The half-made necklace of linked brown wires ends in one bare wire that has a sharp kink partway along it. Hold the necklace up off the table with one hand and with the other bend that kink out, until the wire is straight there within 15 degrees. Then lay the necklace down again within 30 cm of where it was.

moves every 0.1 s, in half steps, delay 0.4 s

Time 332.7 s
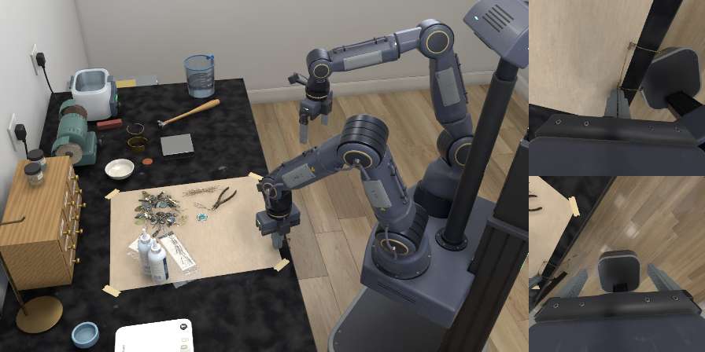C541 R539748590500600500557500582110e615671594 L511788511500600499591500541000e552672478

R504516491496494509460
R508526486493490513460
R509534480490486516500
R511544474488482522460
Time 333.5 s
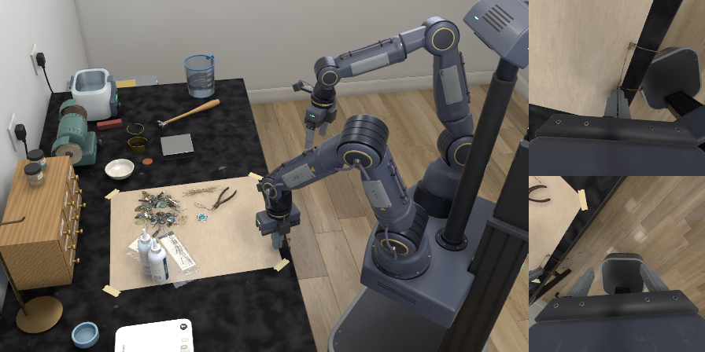C541 R540755586490599493549511586077e619671596 L511788511500600499591500541000e552672478

R507554467485480527500
R507556467485480527500
R505554466485478527500
R504554468485478525500
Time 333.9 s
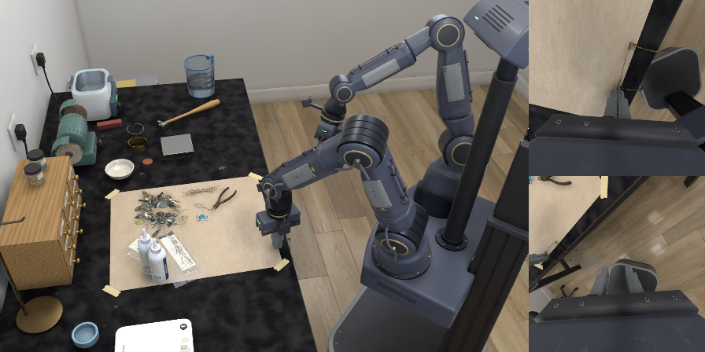C541 R542767579473594479531529591030e623671601 L511788511500600499591500541000e552672478

R505556466485478527500
R503554466485478527500
R503552466485478527500
R503550464483478527500
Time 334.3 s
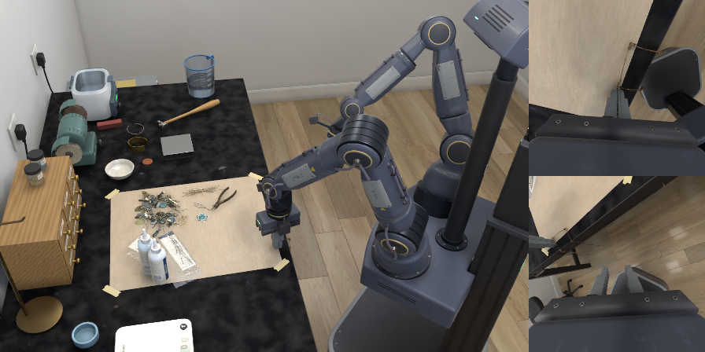C541 R542779572460584464510543590030e621675610 L511788511500600499591500541000e552672478

R504552462483478527500
R499550463485480527500
R497550464485480527500
R494550466485480527500
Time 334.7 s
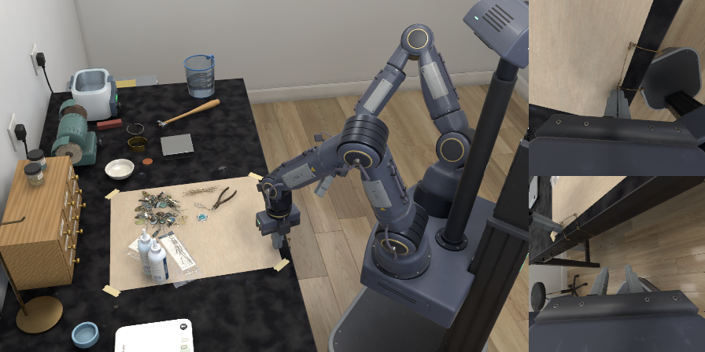C541 R543791564452571448486552584030e615692630 L511788511500600499591500541000e552672478

R492552467485478527500
R485550469485478527500
R478548472485478527500
R471546476485480525500
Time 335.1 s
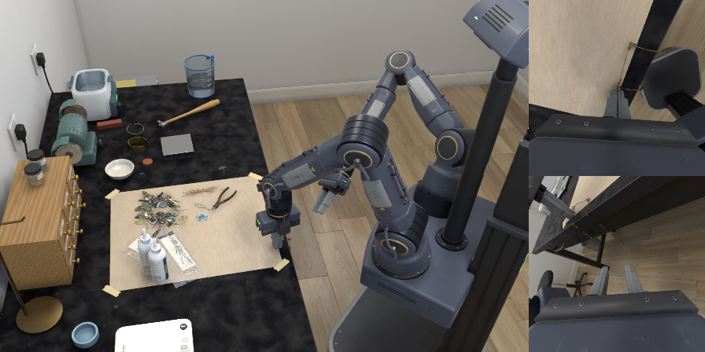C541 R542802556449554433462556574030e612723647 L511788511500600499591500541000e552672478

R464544480485478525500
R458540485485478525500
R457536489485480525500e494610436
R454534492485480527500e470576439
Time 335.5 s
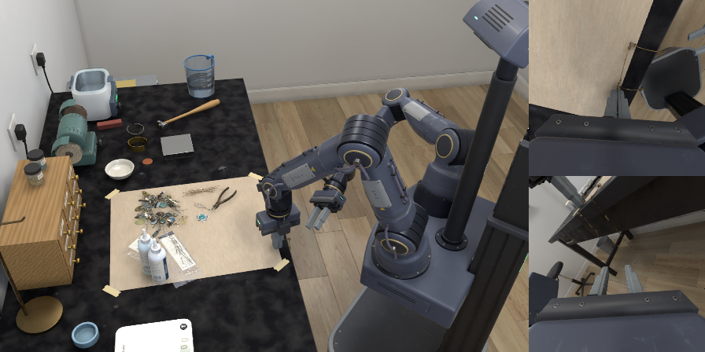C541 R538812550452535420440554559030e616761652 L511788511500600499591500541000e552672478

R454530494485480527500e449546443
R458524495488482524500e443524450
R464518497489484518500e441508458
R473512499493488513500e448494470
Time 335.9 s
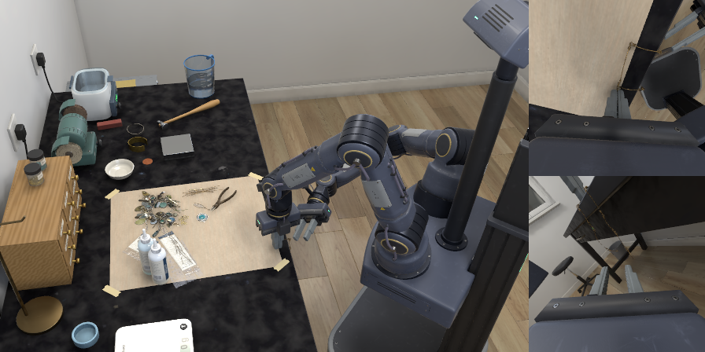C541 R529821547461517410422547542030e619791640 L511788511500600499591500541000e552672478

R482508499495494511500e459488481
R490504499
hold
R500498500500500500500
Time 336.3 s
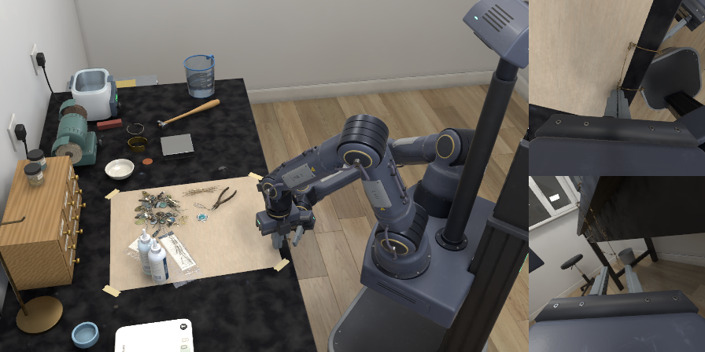C541 R520826547472503404411537527030e607798629 L511788511500600499591500541000e552672478

hold
hold
hold
hold
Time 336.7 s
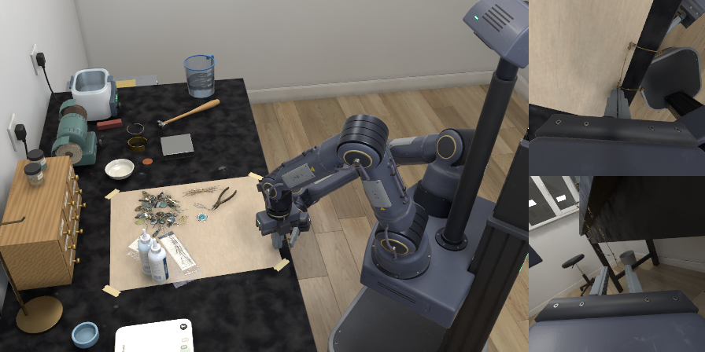C541 R518827547474500404409534525030e602796627 L511788511500600499591500541000e552672478

hold
R502498499
hold
hold
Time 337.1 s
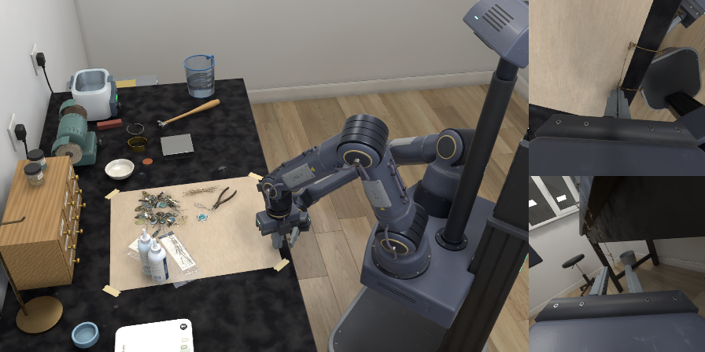C541 R518827547474500404409534525030e602796627 L511788511500600499591500541000e552672478

hold
R502498499502504501503
R505496497505508503500e512492518
R507496496509514504500e516484527
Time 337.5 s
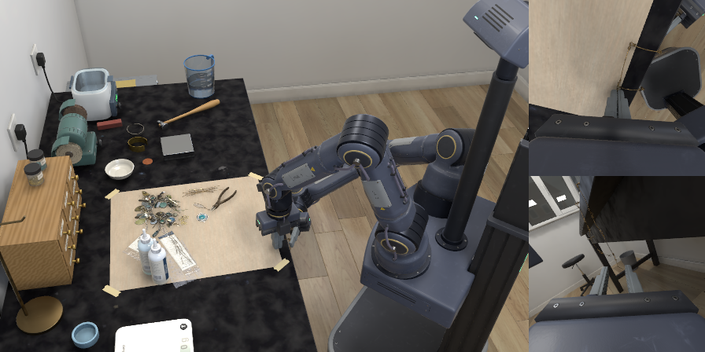C541 R518827547474500404409534525030e602796627 L511788511500600499591500541000e552672478

R506496493513518505500e519480530
R507496489517522506500e525482531
R509496490518526509500e532492527
R509496488518528509500
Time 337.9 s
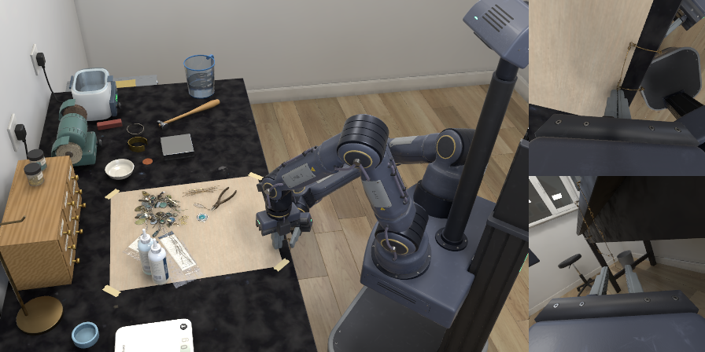C541 R519826546468503405410531531031e604795630 L511788511500600499591500541000e552672478

R507494487518530509500
R505496487518528509500
R505498489518528509500
R503500488521530507500
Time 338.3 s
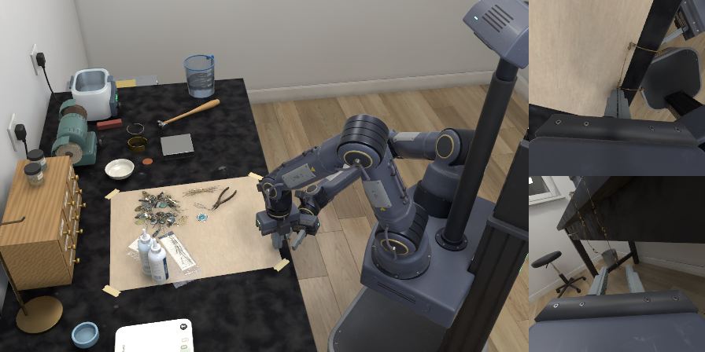C541 R520826544453511413415522548033e609792635 L511788511500600499591500541000e552672478

R500498485520530509500
R498500485518528509500
R497502489519528507500e486514482
R497502489521530507500e462494486
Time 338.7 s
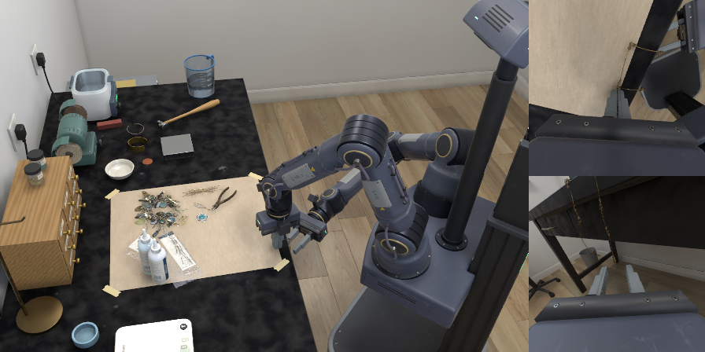C541 R521825541432520429429507570033e616797636 L511788511500600499591500542000e552672478

R495500488518530509500e449486483
R491500487518530509500e436482475
R488502491518528509500e426478468
R486504492520530509500e415472459
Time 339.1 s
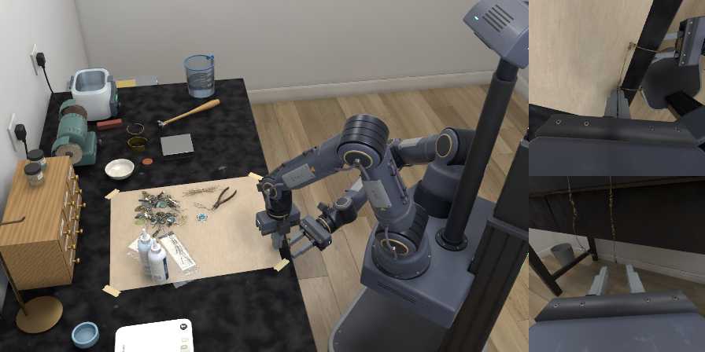C541 R521826539420524446443494582033e616800632 L511788511500600499591500542000e552672478

R485504496520530509500e414468449
R485504496520530509500e416464441
R484504498518530509500e421464432
R486502498517526506500e434468435
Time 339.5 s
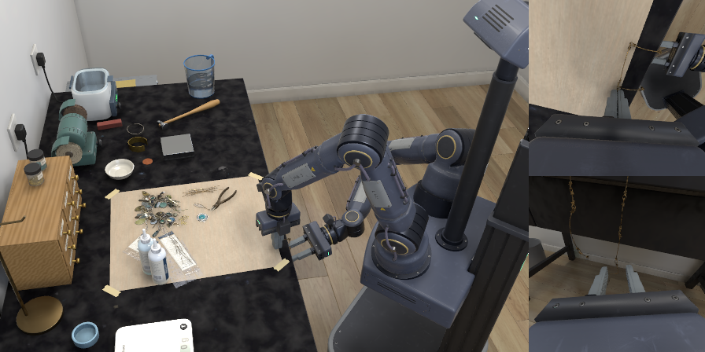C541 R518826536407524471466476591033e598795625 L511788511500600499591500541000e552672478

R487500501515522506500e449472443
R491500502511516505500e462480455
R495500503508512502500e477486469
hold
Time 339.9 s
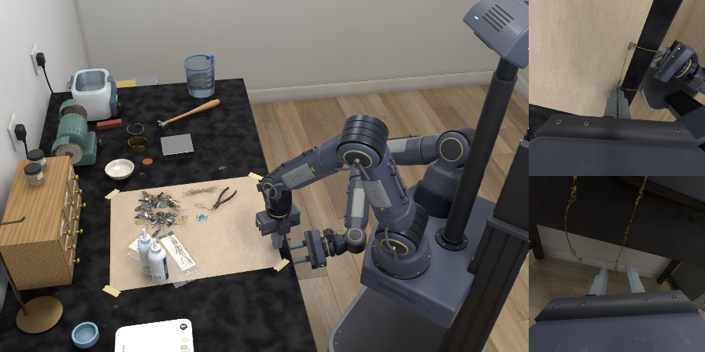C541 R515827535402520493486462592033e582788612 L511788511500600499591500541000e552672478

hold
hold
hold
R502498499499500502467
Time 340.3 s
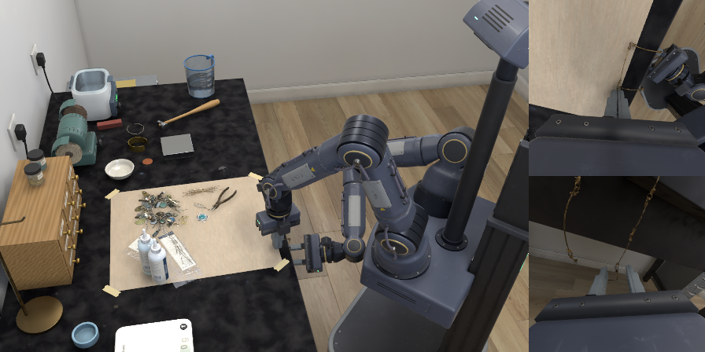C541 R513827536402518503495457590033e577785605 L511788511500600500591500541000e552672478

hold
hold
hold
hold
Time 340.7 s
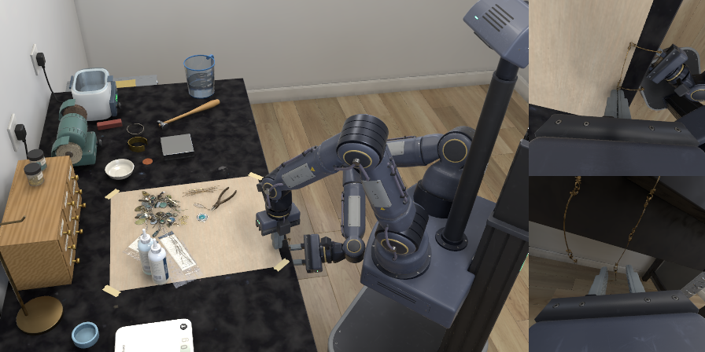C541 R513827536402518503495457590033e576784605 L511788511500600500591500541000e552672478

hold
hold
hold
hold
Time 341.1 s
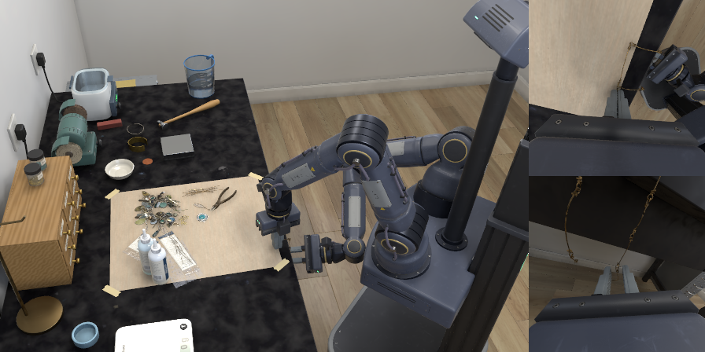C541 R513827536402517503495457590013e576785604 L511788511500600500591500541000e552672478

hold
hold
hold
R502496501496494501500e494486507
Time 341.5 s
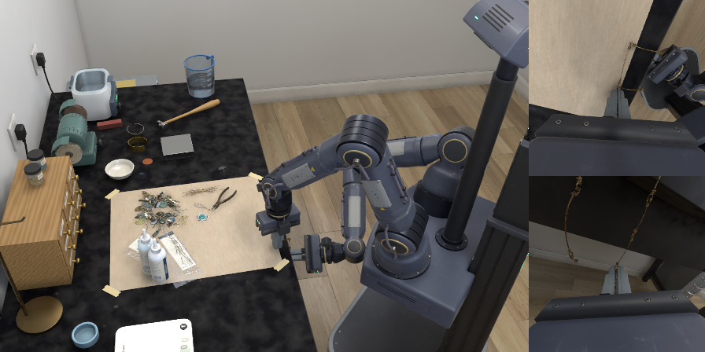C541 R513827536402517503495457590003e576785604 L511788511500600500591500541000e552672478

R504494501491488502500e492474514
R506490502486482505500e492462523
R508486502481478508500e493452527
R509482504480474507500e494446531
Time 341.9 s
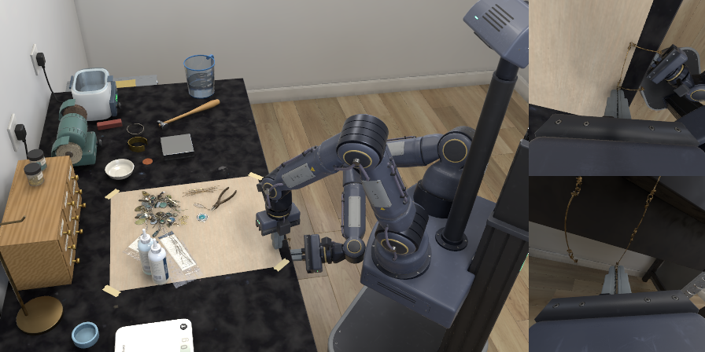C541 R513827536402517503495457590003e576785604 L511788511500600500591500541000e552672478

R511478507480472507500e503454538 L500504500500500500522
R513472507480472507500 L502500501
R514468508480474507500 L502496499
R516462508478474505500 L503488495
